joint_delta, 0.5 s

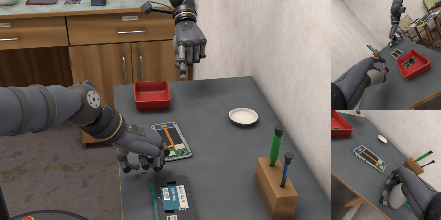R joints 18 52 -67 105 3 -39 58, 417 -199 890, 4 1 -100, 94 34 4, 9, tips 17 30 106, 18 64 108, 7 44 74, -10 40 66, -21 39 60. L joints 53 44 -95 76 -30 33 76, 488 131 939, 6 -34 -94, -17 92 -34, 0, tips 32 -78 94, 29 -110 121, 5 -41 64, -10 -38 59, -22 -37 55. Torso joints 921. Base. Camera 509 -868 1489, -6 83 -56, 100 7 -1

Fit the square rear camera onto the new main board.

R497486497475499511497499t500500500i500500500m500500500r500500499l500500499 Lt500500500i500500500m500500500r500500501l500500500 B500500500
